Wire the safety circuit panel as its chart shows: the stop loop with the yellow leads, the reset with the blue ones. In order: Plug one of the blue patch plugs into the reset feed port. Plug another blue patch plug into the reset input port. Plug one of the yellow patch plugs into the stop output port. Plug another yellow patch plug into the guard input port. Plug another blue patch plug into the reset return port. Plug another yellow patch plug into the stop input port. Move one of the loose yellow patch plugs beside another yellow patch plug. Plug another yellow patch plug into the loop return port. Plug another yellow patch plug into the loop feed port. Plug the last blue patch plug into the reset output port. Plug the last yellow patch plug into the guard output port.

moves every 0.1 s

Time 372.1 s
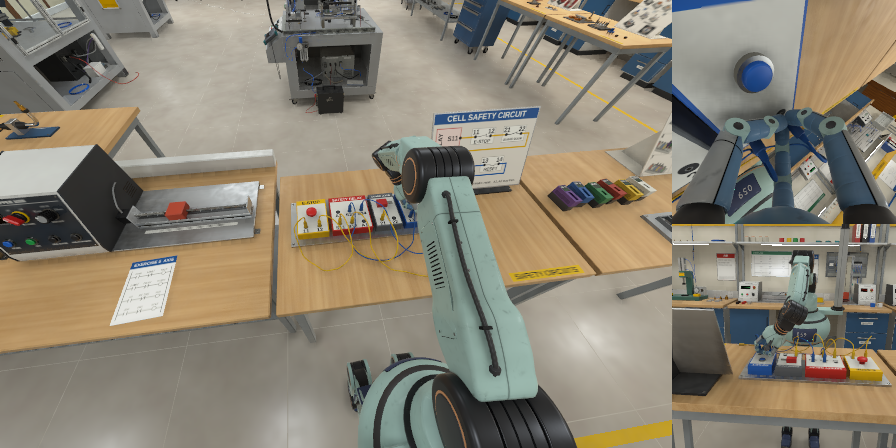C554 R577663383559573466563431463001t500496642i510504645m489503645e545571331

R499505501t500505497
hold
hold
hold
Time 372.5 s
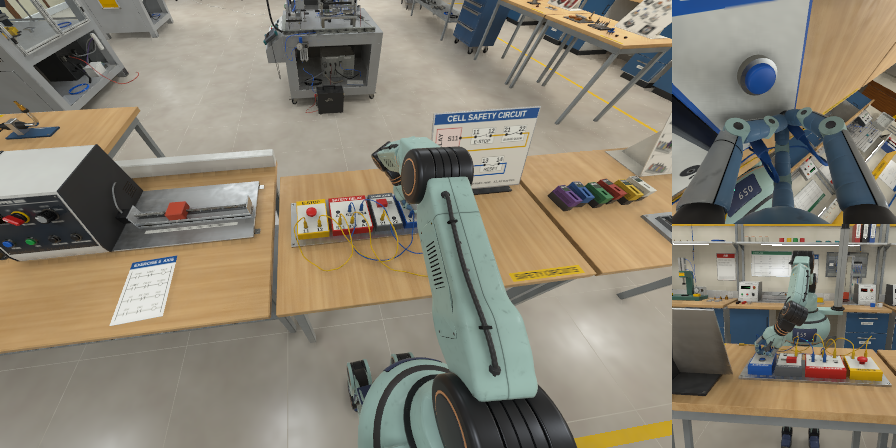C554 R577664383559573466563431463001t500496642i510504645m489503645e545572331

R500502501
hold
Ri483493490
R500500501t500500499i489496494m511497494
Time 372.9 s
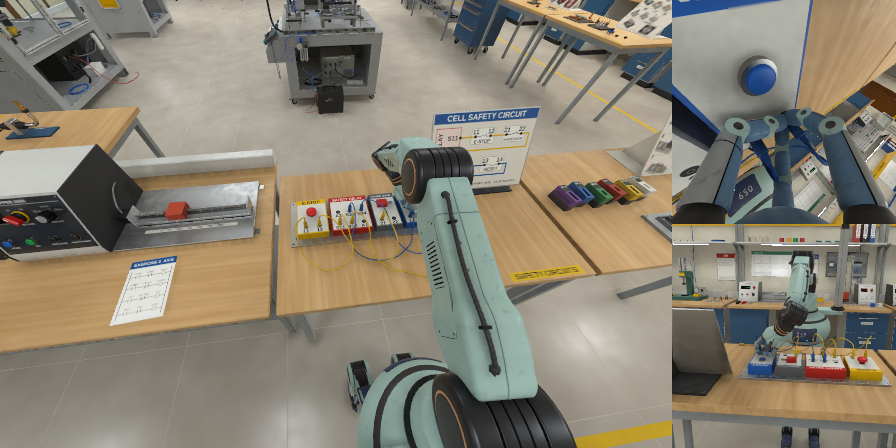C554 R577664383559573466563432463001t500496642i510503645m489503645e545572331

R500499501t500491503i500502499m501503499
R500498500t500485504i506506501m494506501
R500498500501500501500t500486504i508507502m493508502
R500497500503500505500t500488503i509508502m491508502
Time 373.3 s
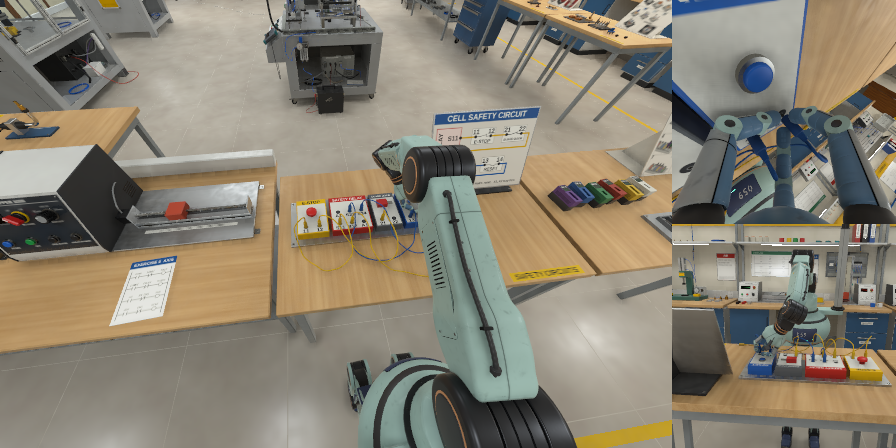C554 R577663383558574467564433462017t500487644i515508646m484509646e545571331

R501498500506500510500t500488503
R502498499507500512500t500488503i503502500m497501500
R503498498508501513500t500488503
R504498498508501514500t500489503m501499500
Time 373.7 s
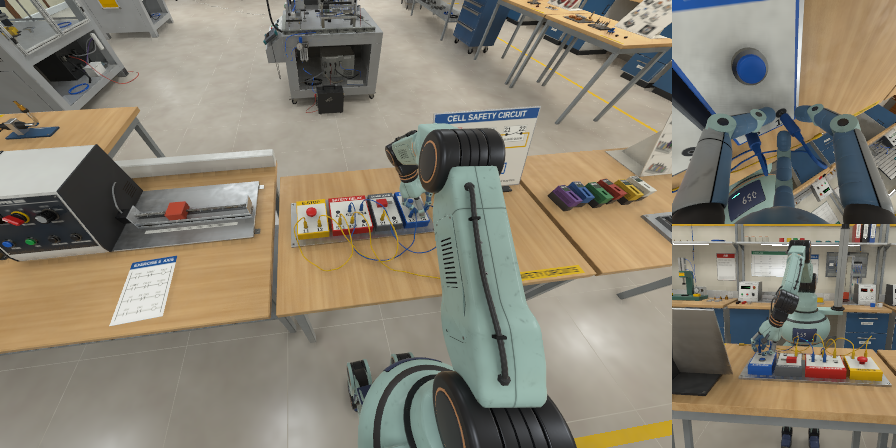C554 R578662383544587475574450455028t500479646i519511647m480511647e549560327

R504498498508501515500
R504498498508501515500t500492502
R504497498509501515500t500495502
R505497498509500515500t500498501
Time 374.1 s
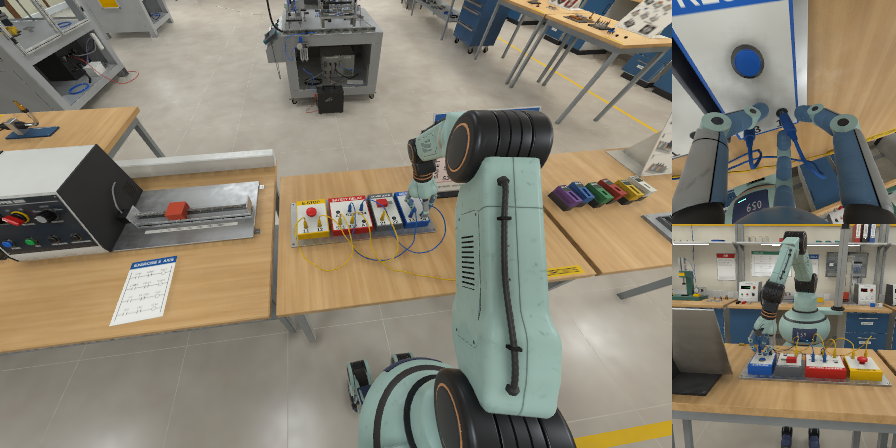C554 R579661382523596486582473450033t500471648i519511647m481511647e556550321

R505497497508501514500t500505499
R505497498508501513500t500507499
R504497499507501511500t500506499
R503498498506500509500t500503499
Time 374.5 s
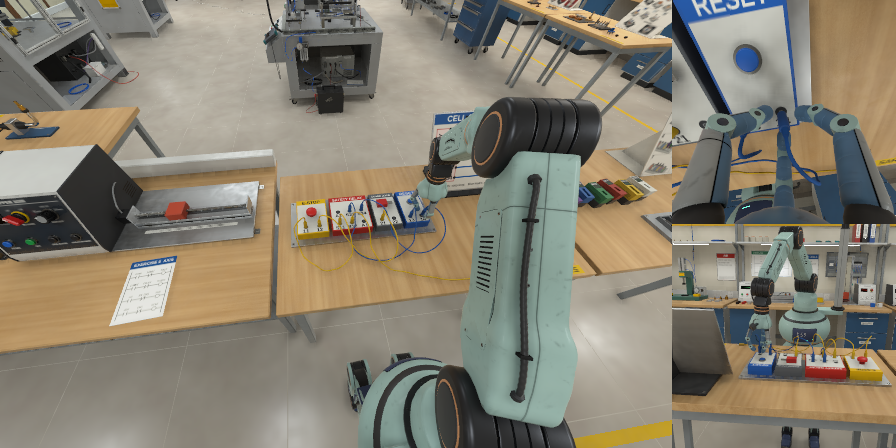C554 R580660382505600497585494447029t500477647i519511647m481511647e562544317

R502499499504500507500
R501499500502500504500
R500500500
hold
hold
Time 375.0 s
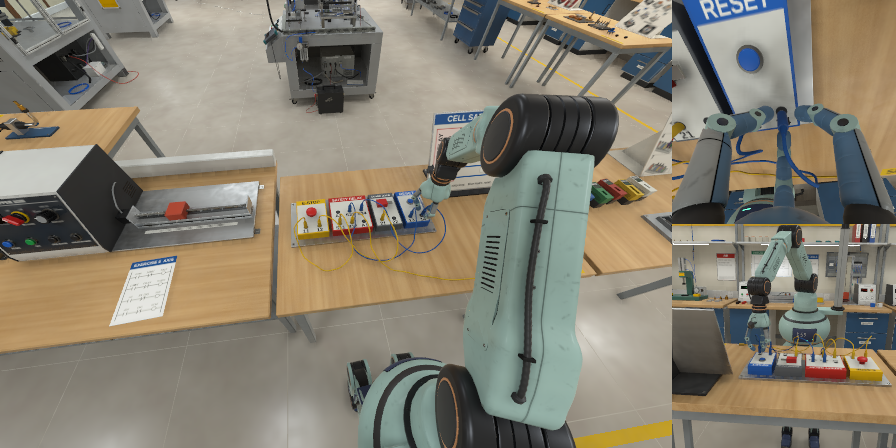C554 R580660382500600500585500447028t500478647i519511647m481511647e564543315

R499501500
R497501500t500505500i496497500m505497500
hold
Rt500505500i495497500m505497500
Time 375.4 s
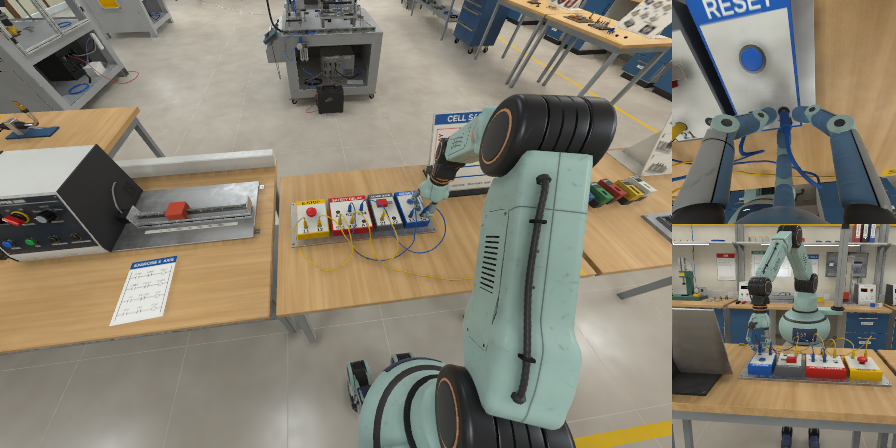C554 R579660382500600500585500447020t500482647i517509647m485509647e564543316

Rt500505500i495498500m505497500
Rt500505500i495498500m505497500
Rt500505500i495497500m505497500
Rt500505500i495497500
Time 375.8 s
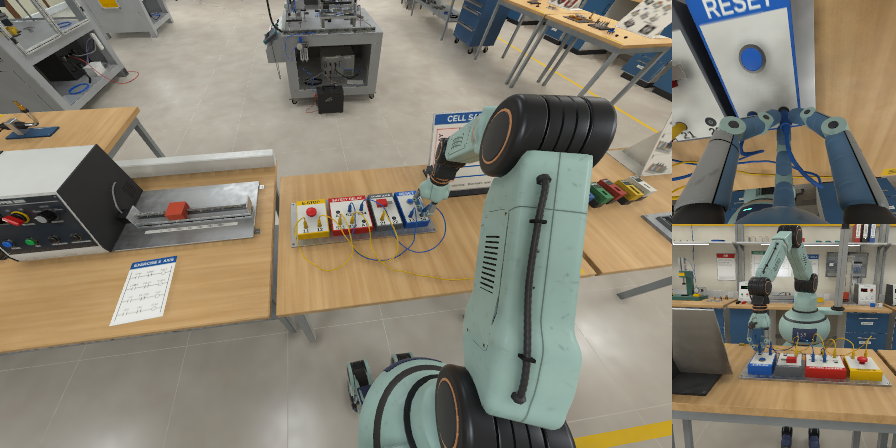C554 R579660382500600500585500447011t500488647i512507647m489506648e564543316

R500500501t500505500i499500499m501500499
Rt500508495i487493492m513493492
Rt500517489i476486483m525486482
Rt500523484i469481474m532481473
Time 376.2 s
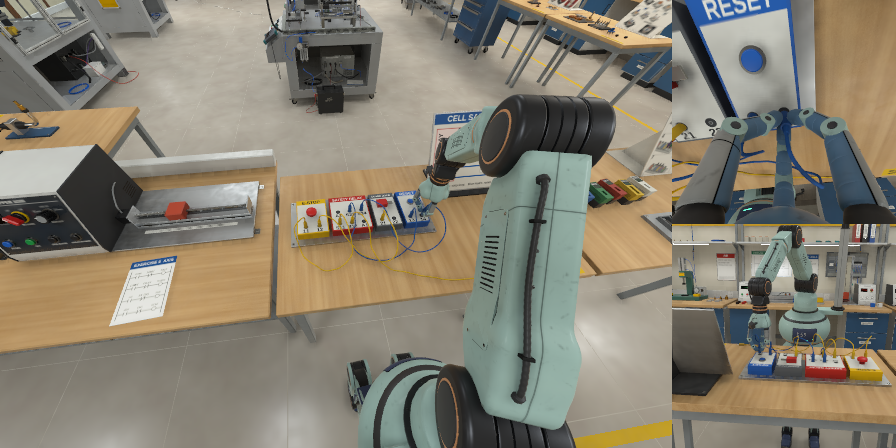C554 R579660382500600500585499447007t500490646i511506646m490505647e564543316

Rm531482474
Ri470483476m531483475
R500501500
R500504500
R500506500
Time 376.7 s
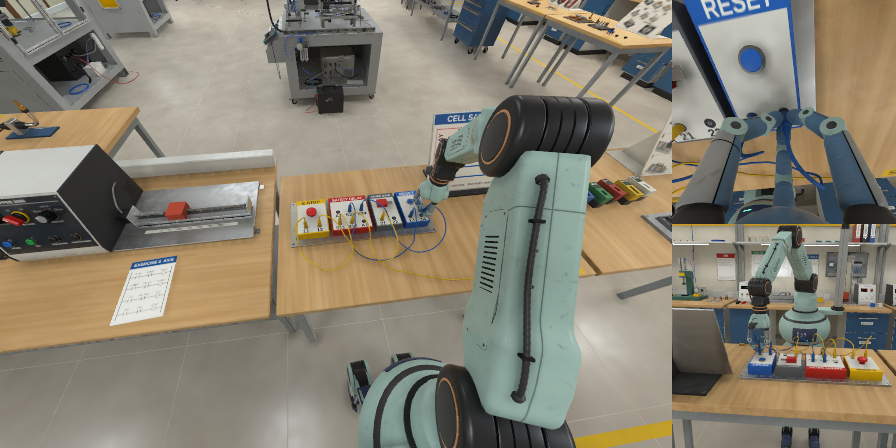C554 R579660382500600500585500447006t500490645i511506646m490505646e564543316

R500508500
R500510500
R500511500
R500513500
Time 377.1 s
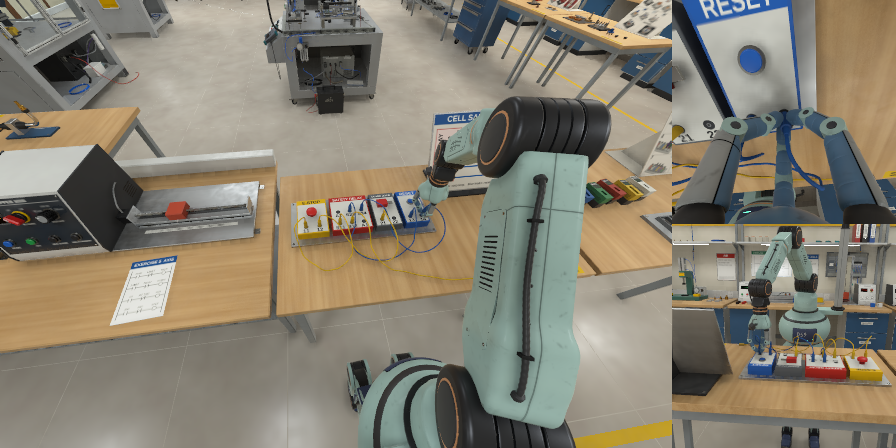C554 R579662382501600500585500447006t500490645i511506646m490505646e564544317

R501514500
hold
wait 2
R501507500t500518489i475486482m526486481
R501504500t500507496i490494494m511494494
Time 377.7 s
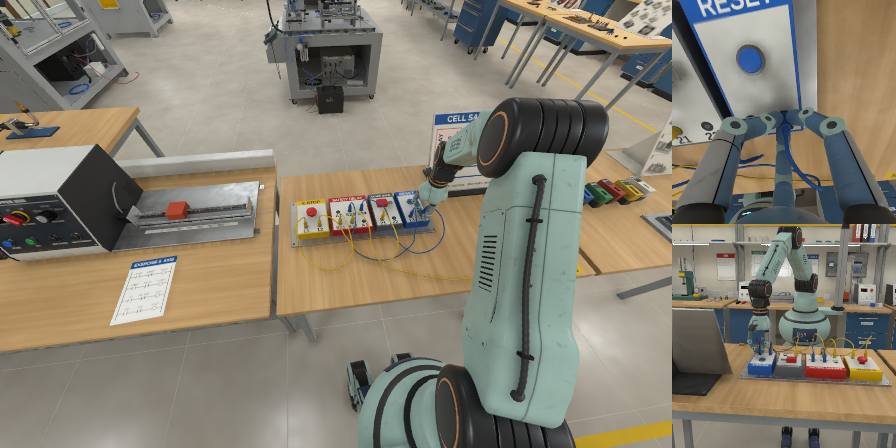C554 R579662382501600500585500447006t500490645i511505646m490505646e564544317

R501502500t500499500i501500500m499500500
R501499501
R500493501t500498500i502501500m498502500
R500486500t500496500i503502500m496503500
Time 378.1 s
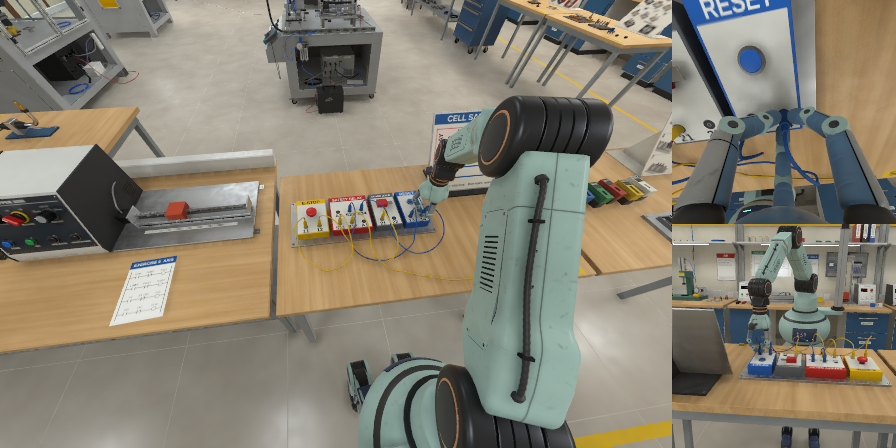C554 R579660382500600500585500447012t500487646i513506646m487506647e564543316

R500480499t500490500i508505500m492506499
R500475500i506505500
R500465501m496503500
R501458499500499500500i502502500
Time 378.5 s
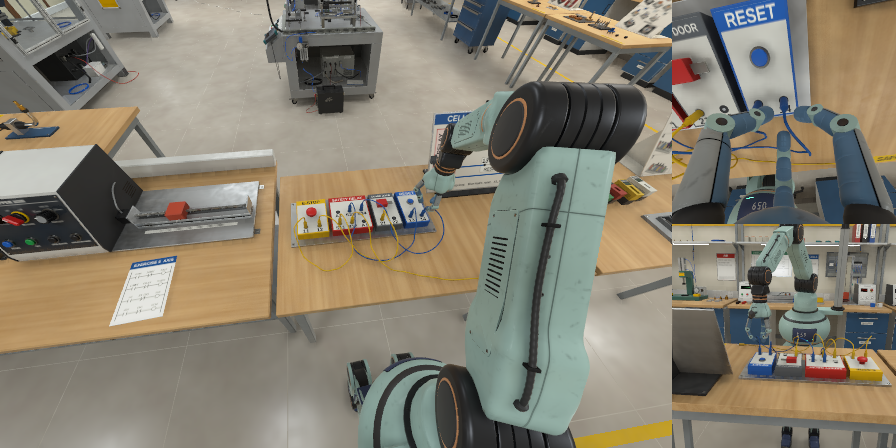C554 R579647382500600500585500447029t500478646i519511646m480511646e563538312

R504460494501491502500
R507468489501482504500t500498500i502501500m499501500
R510481486501475505500
R511493485501472506500m498501500
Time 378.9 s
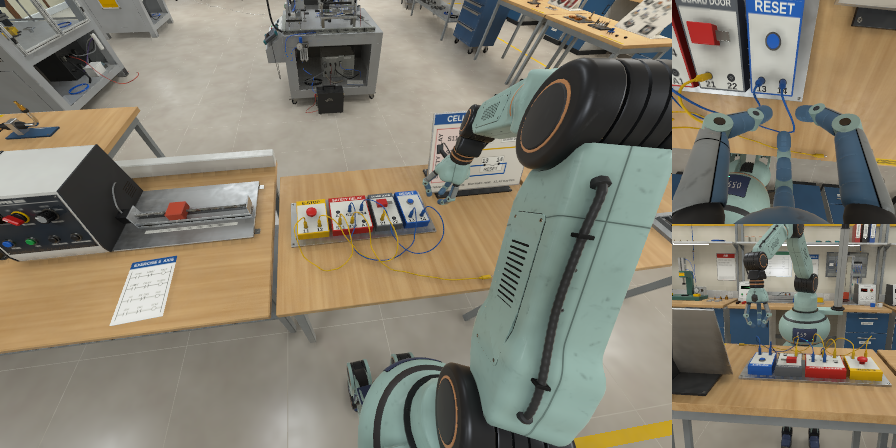C554 R582635377494600502596506474032t500476646i521512646m480512646e564530304

R512499484501471506500m499501500
R512499484500471506500t500499500i501501500m499501500
R511499484499471506500
R512499484498470506500t500498500i502501500m499501500
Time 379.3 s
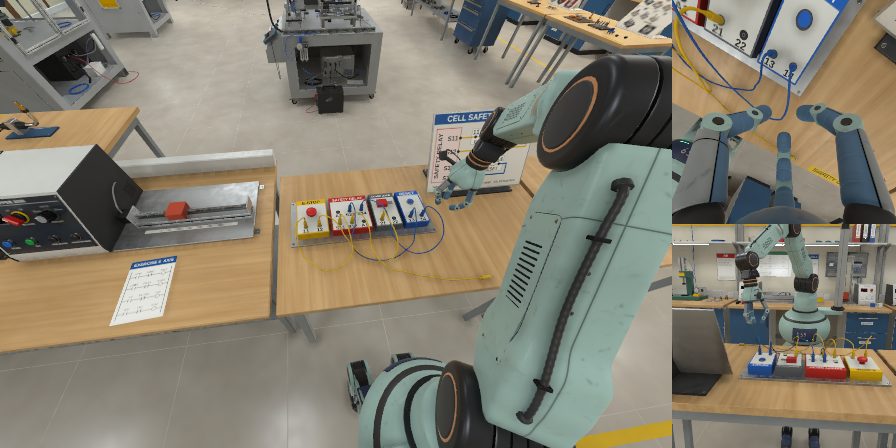C554 R587635370485599497597515517034t500475646i521513646m478513646e568529302

R511499484498471506500
R511499484497470506500m498501500
R511499484496470506500t500499500
R511499485496471505500t500498500i502501500m498501500
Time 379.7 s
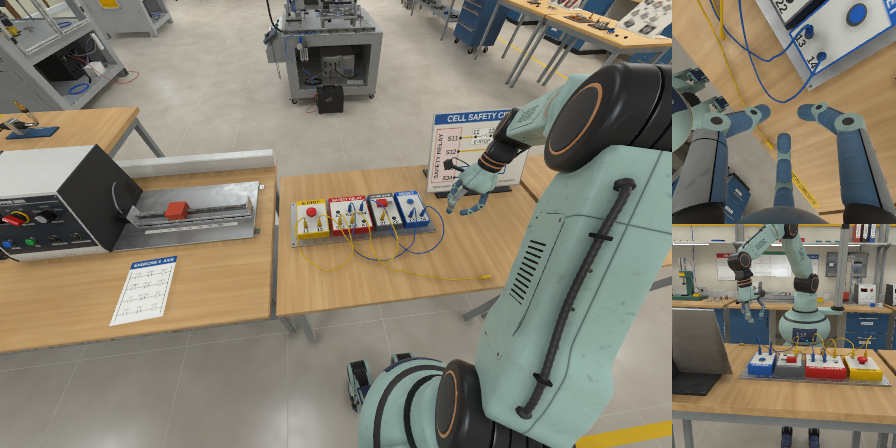C554 R592634363480597485579525556037t500473646i523513646m477514647e572531303

R511499485495471505500
R511499485494471504500
R511498485494471504500
R510499485494470503500t500499500i501501500m499501500
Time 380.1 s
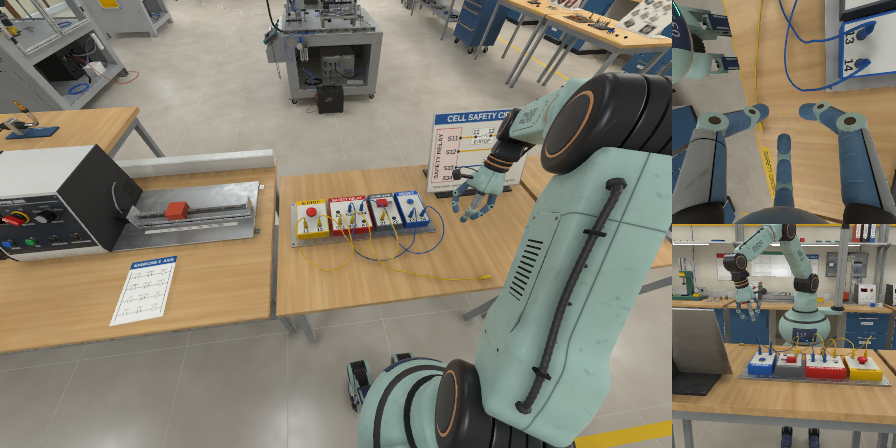C554 R597633356483594470546535582040t500472646i524514646m476514647e574534305

R509499485494471502500
R509499485493471502500t500498500i502501500m498501500
R509498485493471501500
R510498485493470500500t500498500m498501500
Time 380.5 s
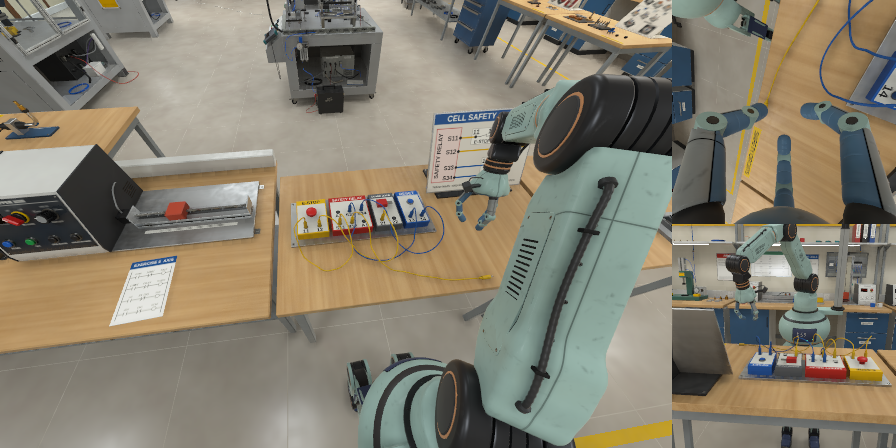C554 R601632349497590457506543590044t500470646i526515646m474515647e573534306

R509498484493471499500
R509499484493471499500t500498500i501501500
R509499484493471498500
R509498484494471497500i502501500m499501500
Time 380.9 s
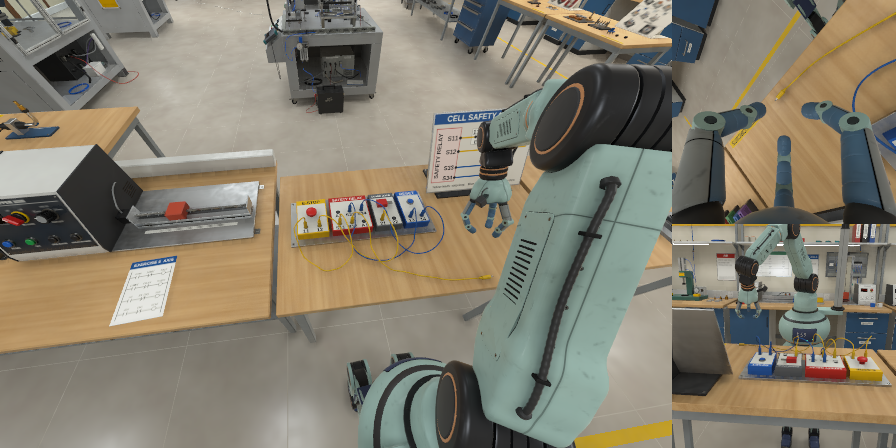C554 R606632341519585452469552579047t500468646i527516646m473516647e569531304

R508498484494471497500
R508499484494471496500t500499500m498501500
R509499484495471495500
R508498483496471495500t500498500i501501500
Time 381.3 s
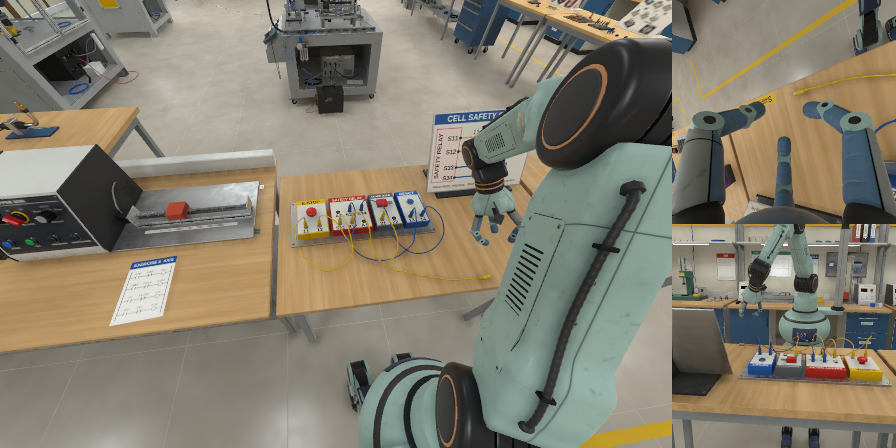C554 R611631334544580459442560555050t500467646i528517646m471517647e563525298

R508498482496470495500
R508499482496471494500t500498500i502501500m499501500
R509503482497471494500
R510510483498472494500m498501500
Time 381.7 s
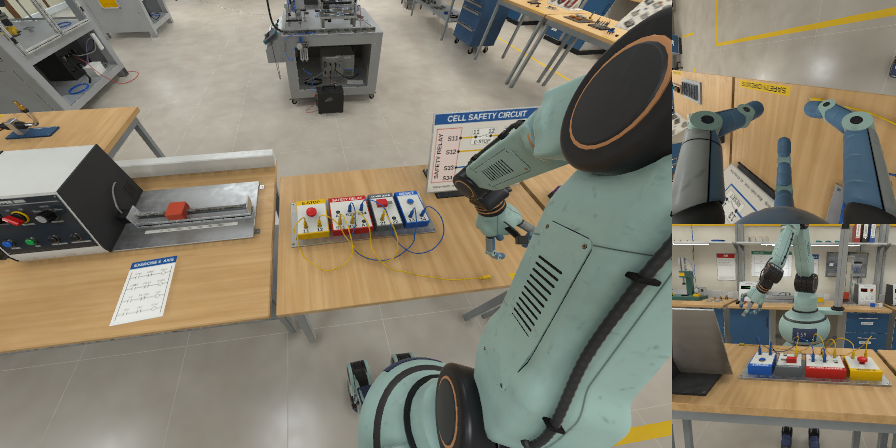C554 R616632327564574480430567522053t500465646i530518646m470518647e559518289

R510525483498473493500
R508540484499475494500m499500500
R506551488499480496500
R504554491500486497500
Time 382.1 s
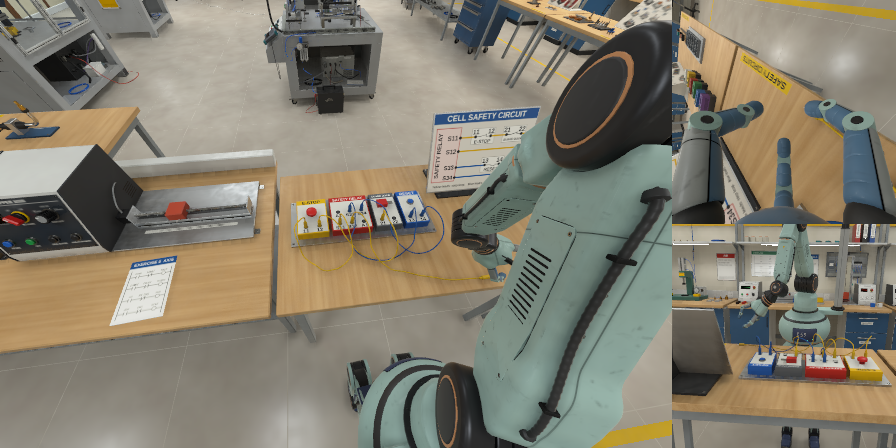C554 R619649322573568501432573497055t500465646i530518646m469518647e561522294

R502549494501491498500
R502543495501493499500
R502533496501494499500
R502523497
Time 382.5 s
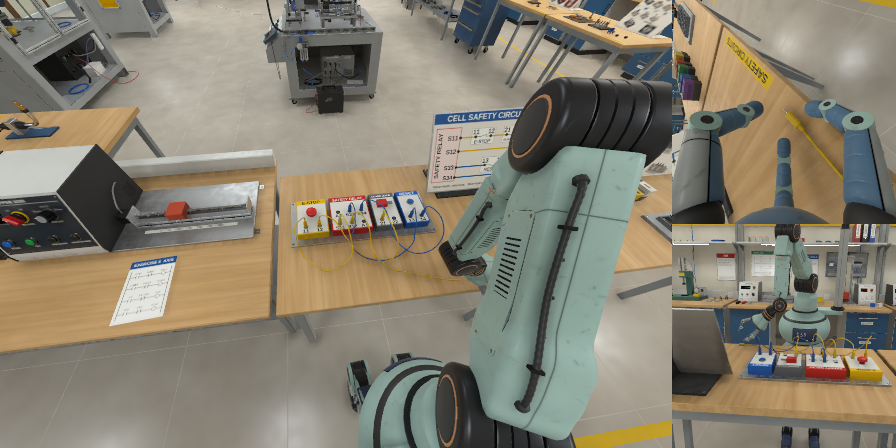C554 R620666320574567509434574491055t500465646i530518646m469518647e567536309

R501511499500498500500
R500503500500499500500
R500500500
hold
Rt500505500i495497500m505497500
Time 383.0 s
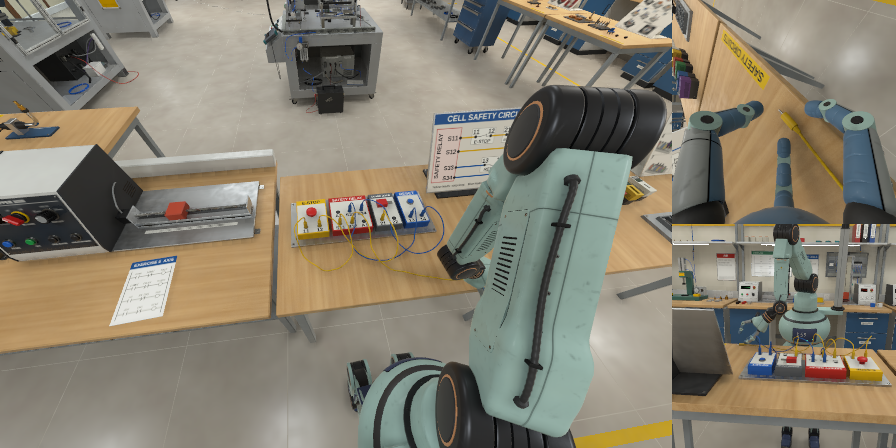C554 R620667320574567510434574491055t500465646i530518646m469518647e568539311

R502501501t500511500i490494500m511494500
R503502503500499500500t500511500i490494500m511494500
R503503504t500501500i498499500m502499499
R503503504t500504499i494496498m507496497
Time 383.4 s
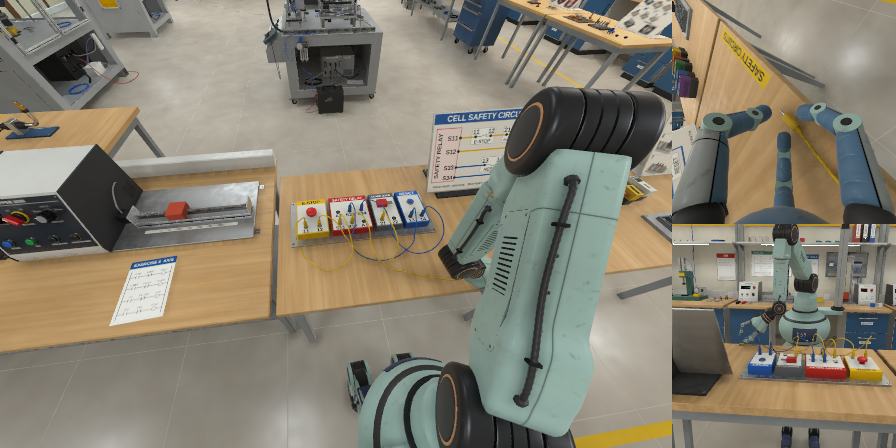C554 R621668321574567511434574490034t500475646i522513646m479512647e569540312

R503503504t500501500i498499499m503498499
R504503503t500506499i493496498m508495498
R504503503t500508497i490494496m510494496
R503503503t500502501i500500502m499500502
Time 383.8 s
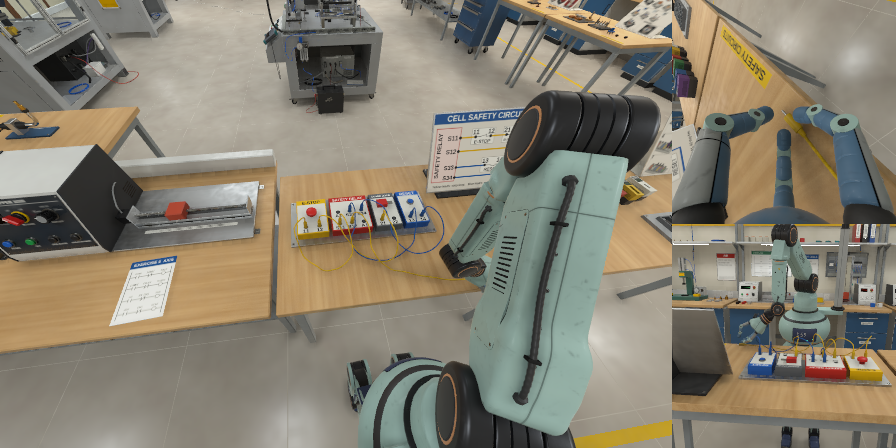C554 R623670323574567511434574490021t500479645i516509644m485508644e570541313

R502504503t500500501i500500501m500500501
R501504502t500495502i505503503m495503503
R501505502t500499501m497502501
R501505501
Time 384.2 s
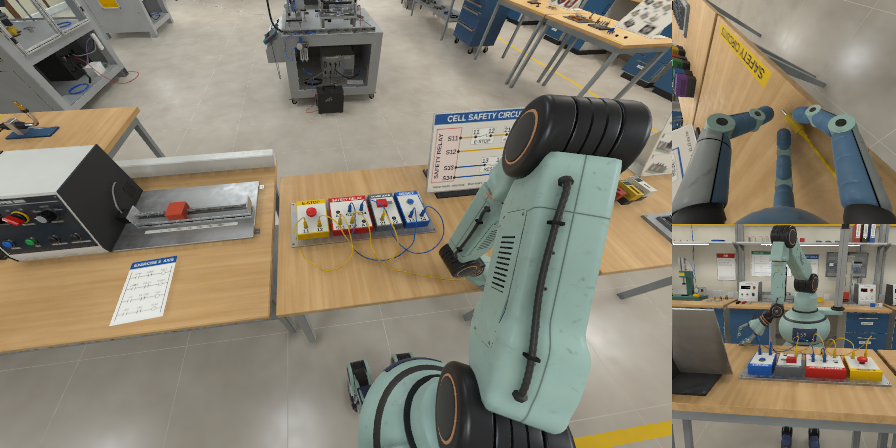C554 R623671324574567511434574490025t500478646i518510646m483510646e571543314

R501505501
R501505502
R501505502
R501505502
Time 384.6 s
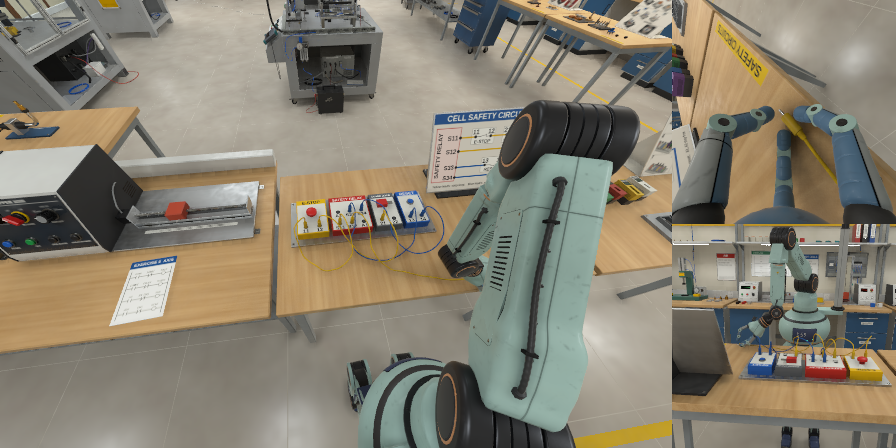C554 R624674325574567511434574490026t500479647i519510647m482510646e572545315

R500505502
R500499499
Rm498503502
Ri500503500
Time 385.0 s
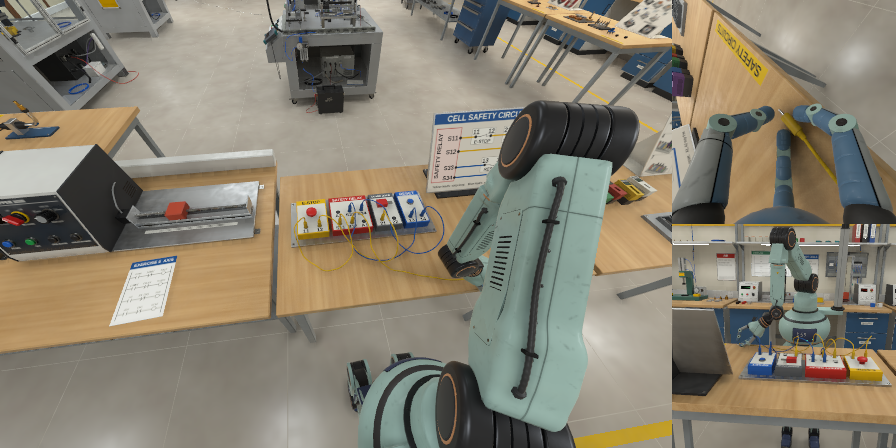C554 R624674324574567511434574490026t500479647i519510647m482510646e572545315

Ri500501500m499501500
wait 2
R500503500t500503499i498499499m503499499
R500506500t500506498i494497498m507496498
R500507501t500509496i490495495m511495495
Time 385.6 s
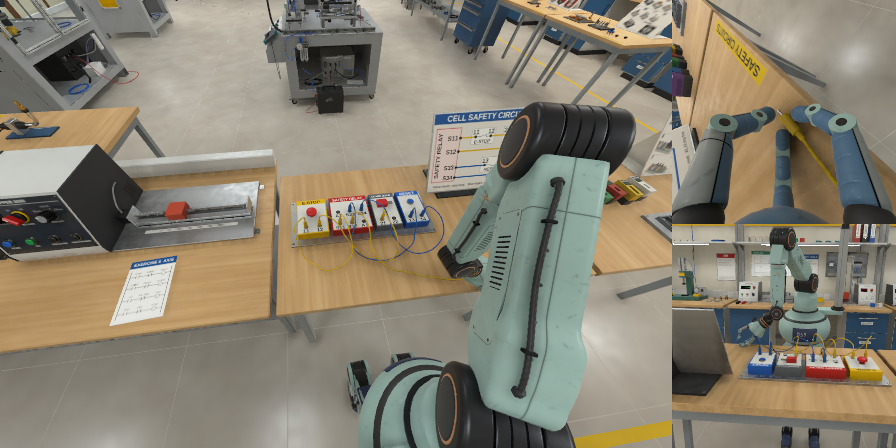C554 R624674324574567511434574490021t500481646i517507645m483507645e572546316

R500507501i491498497m509497497
R500505500t500506498i491498497m509498497
Rt500501500i495501500m505501500
R501503500t500504499i492500498m508500497
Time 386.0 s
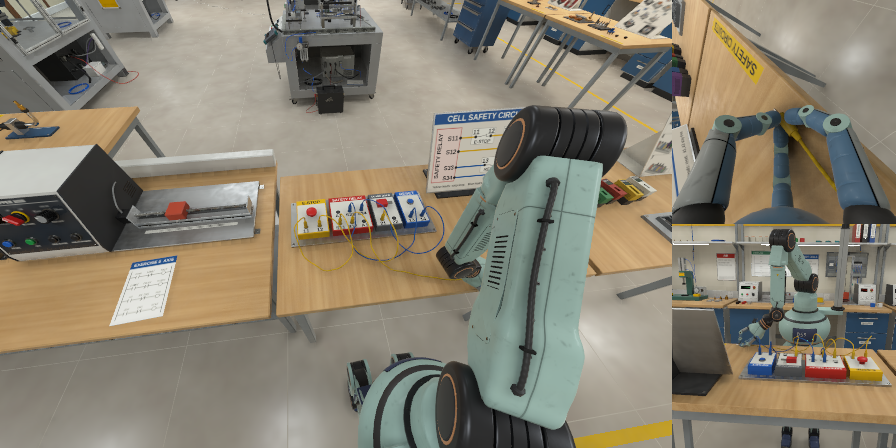C554 R624676325574567511434575490009t500488644i512502643m488502643e572547317

Rt500504498i492500497
hold
R501502500i492501497
R501496500
R501490500
R500487500t500501499i492499496m509499496
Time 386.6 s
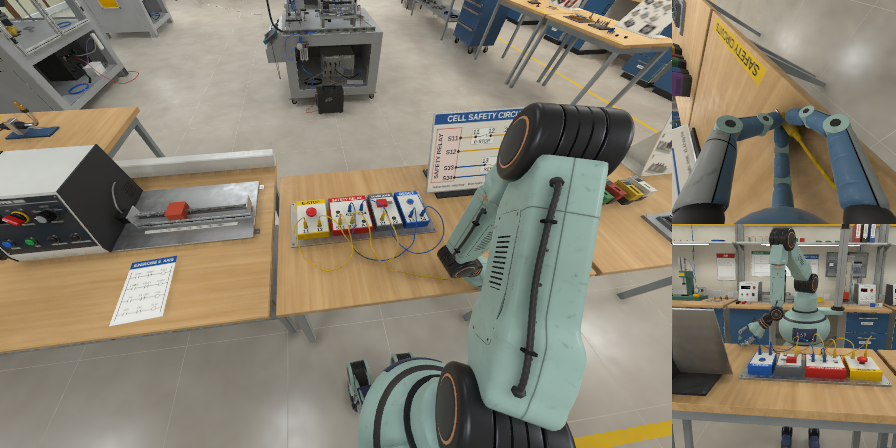C554 R624674325574567511434574490007t500490642i512504643m488503643e572545315

R500487500i491498496
R500486500
R500487500t500500501
R500491500
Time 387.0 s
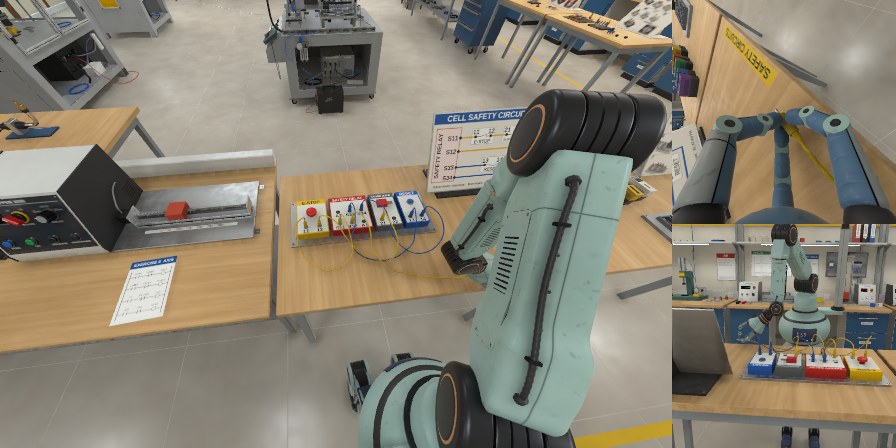C554 R624668325573567511434574490008t500489642i512504643m488503643e570540312

hold
Ri491499496m510499496
hold
R500499500
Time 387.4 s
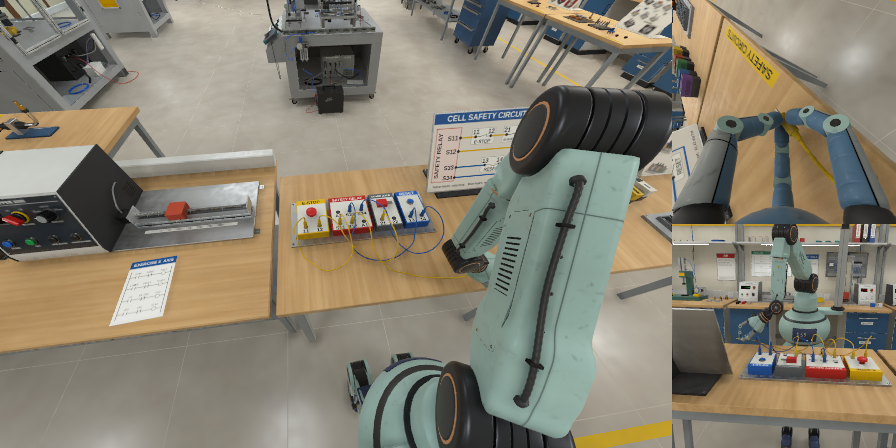C554 R624667325574567511434574490008t500490643i512504643m488504644e570539311

R500492500499501503500
R499482501499503507500m510499495
R499473502499504510500
R499467502499505513500
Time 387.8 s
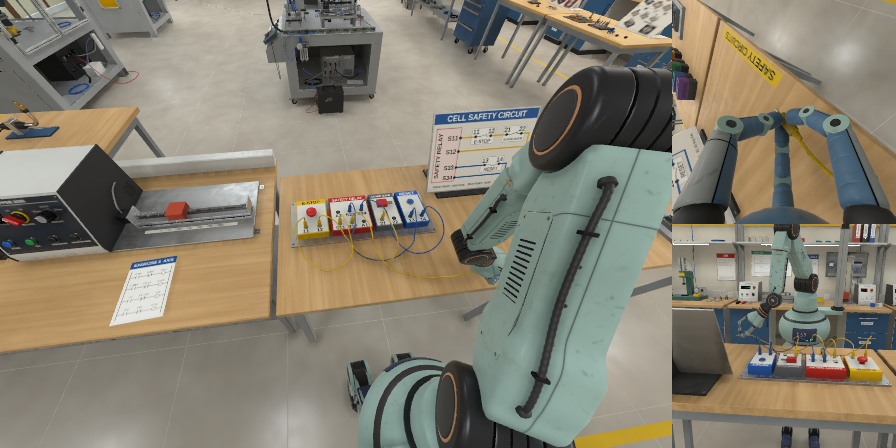C554 R623660325568573507427568492007t500490643i512504643m489504643e569530303

R498464503499506515500
R497464505499506515500i490499495
R492467509499506515500
R486472514500506516500
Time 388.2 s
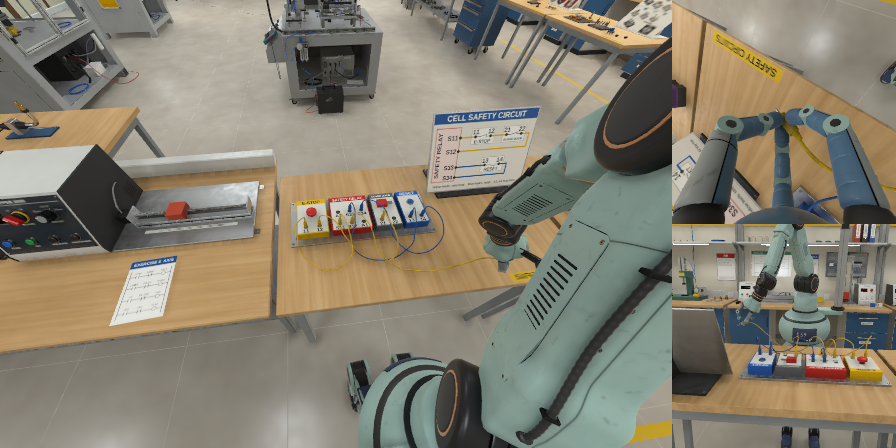C554 R621646327551586501414551498007t500490643i512504643m489504643e565518287

R478478521500505517500
R469484527500504518500
R462489531500504518500
R459493533501504518500t500499500
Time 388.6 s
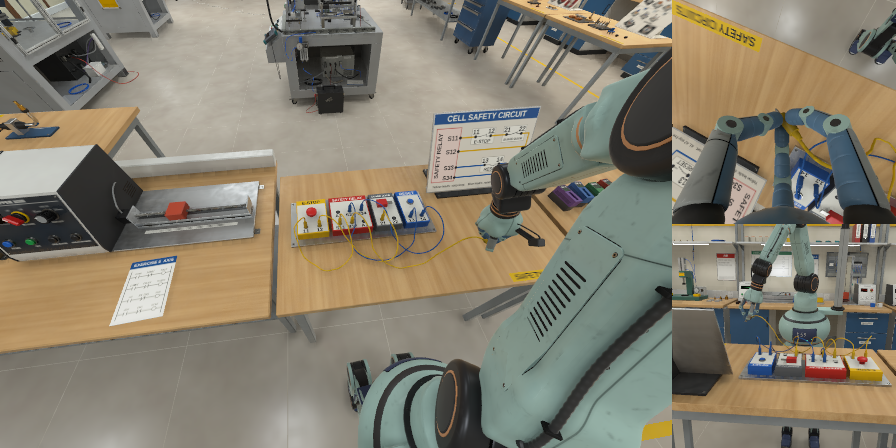C554 R608638337528596499404528505007t500490643i512504643m489504643e563516284

R457496534501503518500
R458496533501503517500
R459497532501501518500
R459498532501499519500
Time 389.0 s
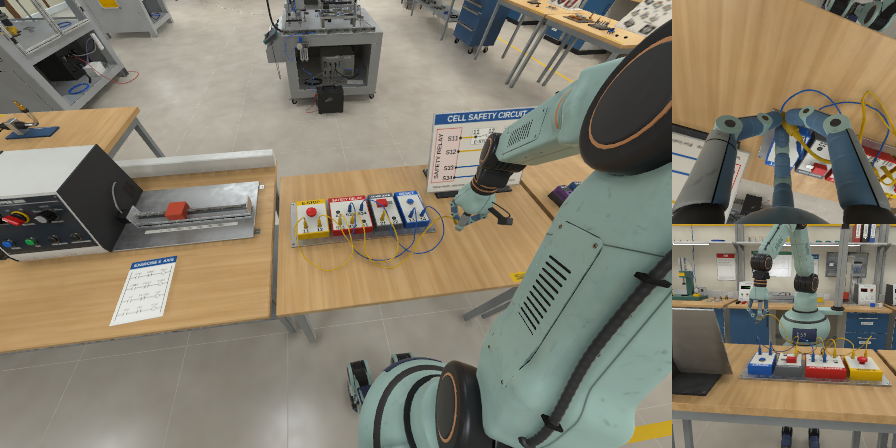C554 R589636352503600500400503509008t500489643i512504643m489504643e562518289

R463499529501496518500
R468501525500492517500
R474503521500489516500
R478504518499487515500
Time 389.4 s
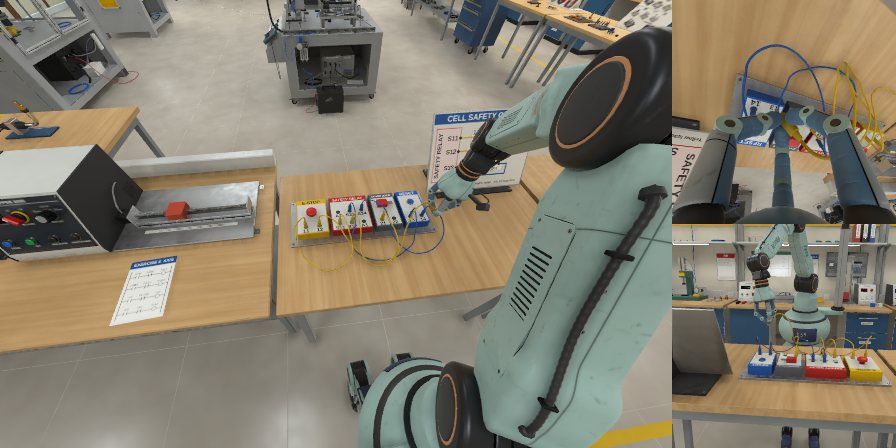C554 R574635363479598500402479498008t500489643i512504643m489504643e564524296

R480505516498486515500
R480505516498486514500
R480505516498487514500m511499495
R480505517497487514500
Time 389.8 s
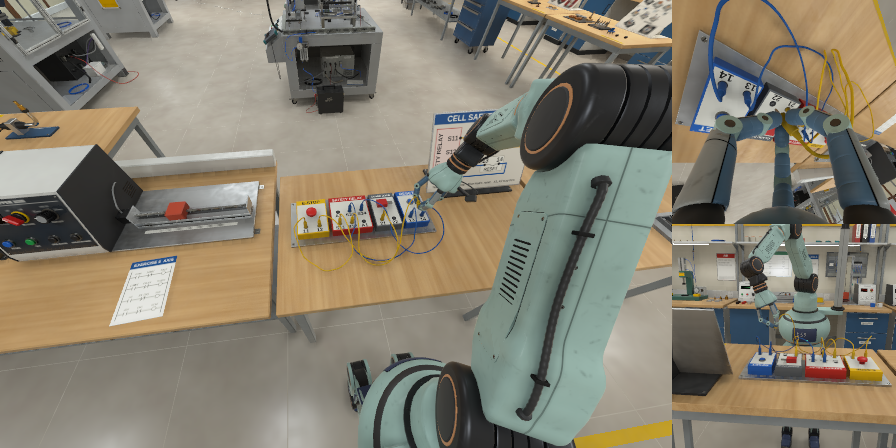C554 R565637370460591490411459479008t500489643i512504643m489504643e567533306

R481512517496487513500t500502499i492499497m508498496
R481523516496488513500
R484532514496490512500
R488536510496492510500
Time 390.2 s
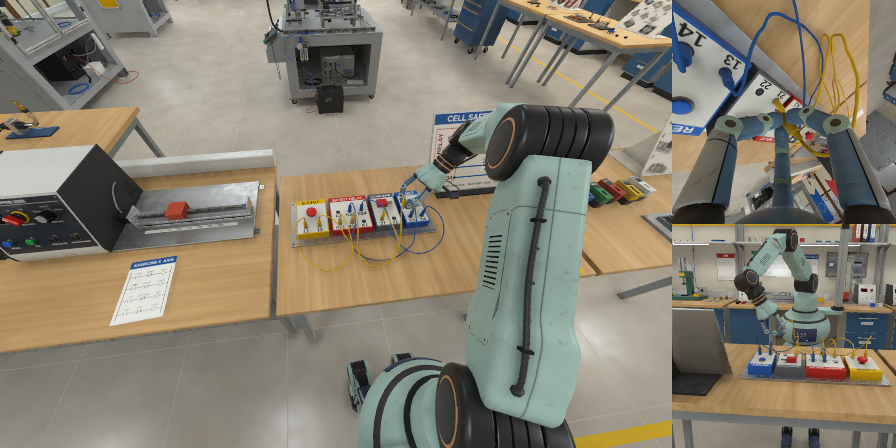C554 R557645376447582477425442468008t500490643i512504644m489503643e569550319

R492533507497495507500m508499496
R495525504498497505500
R497516502i491499496
R499507501500499501500
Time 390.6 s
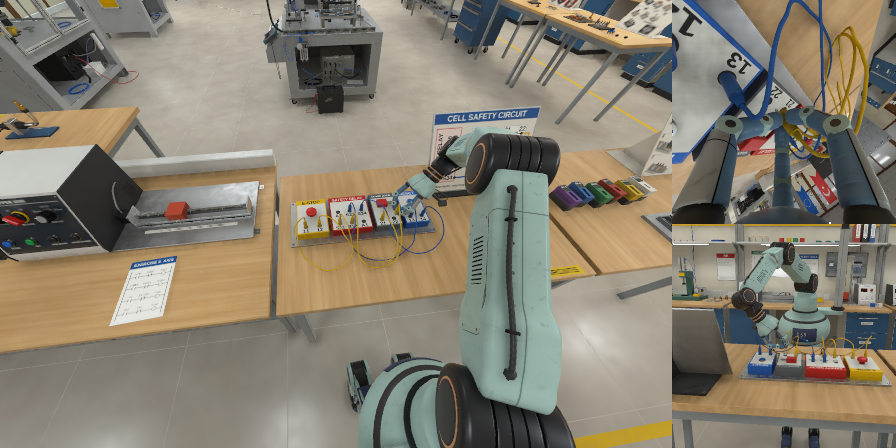C554 R554656378443576470432435466008t500490643i512504644m489504643e570563326

hold
hold
R503503501499500501500
R505506501498499503500
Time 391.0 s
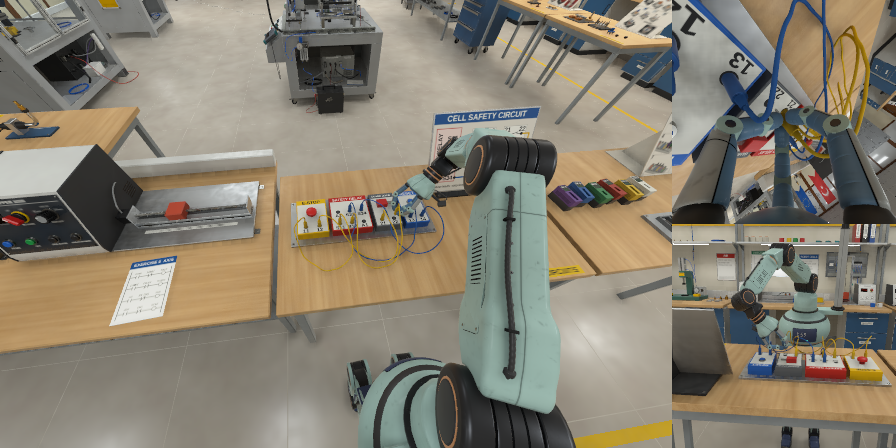C554 R554657379442576470433435465007t500490643i512504644m489504643e571564326

R505507501
R502506500m509499496
R499504500
R497503500
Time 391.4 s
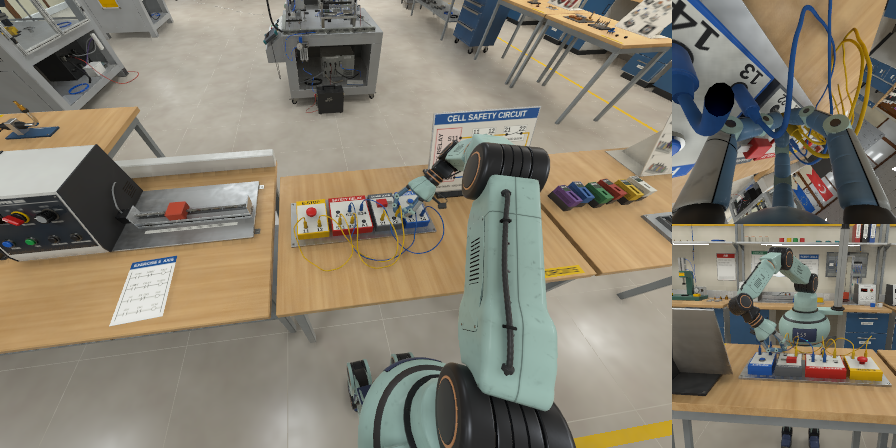C554 R555659379441574468434433466007t500490643i512504644m489504643e572568327

R496502501
R497502500
R498502500
R500502500
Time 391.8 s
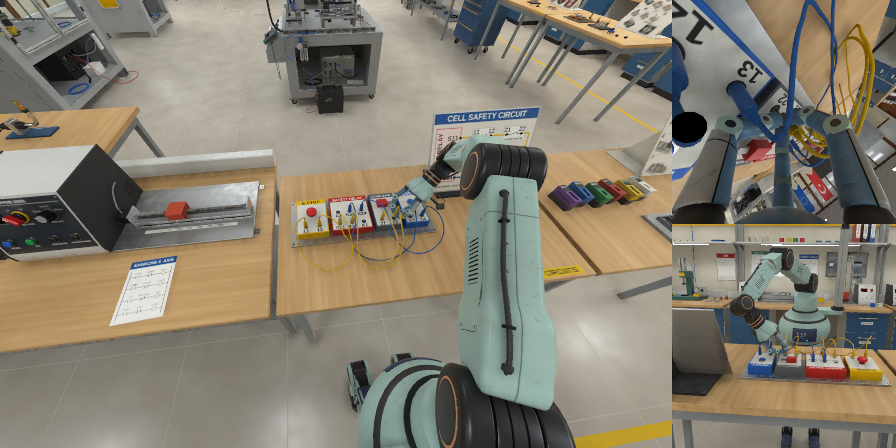C554 R554660379441574468434433466007t500490643i512504644m489504643e571568328

R500502500i490499495
R500502500
Rm509499496
R500501500
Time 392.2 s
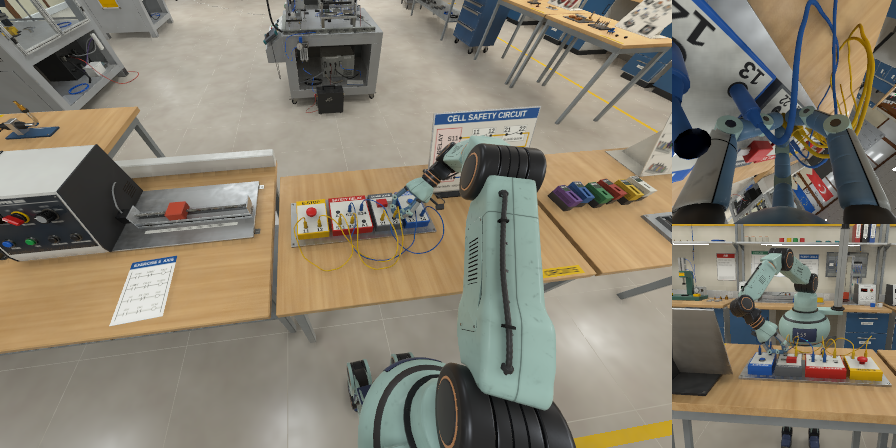C554 R554661379441574468434433466007t500490642i512504643m489504643e571569328

Rt500500501
hold
Rt500501499i488497494m511498494
Rt500504497i485496492m514496492
R500501500m515496491
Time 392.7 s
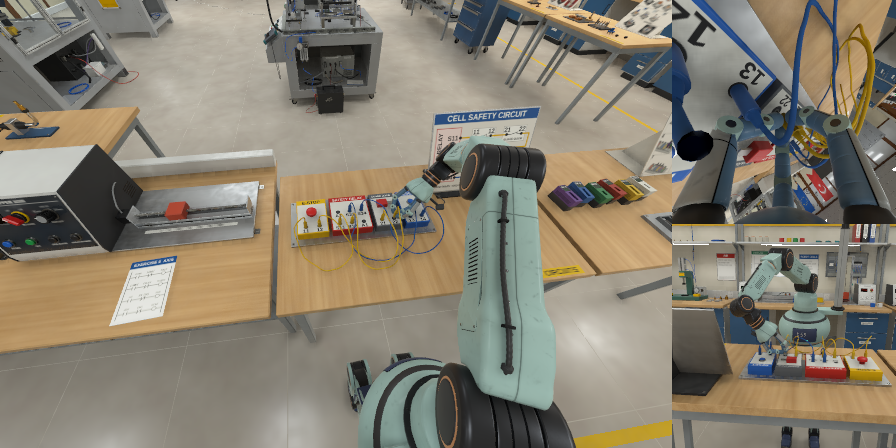C554 R554661379441574468434433466006t500491642i512504643m489504643e571569328

R501503500i485496491m515496492
R502506501t500503499i484496491
R502508501
R501509501t500502500
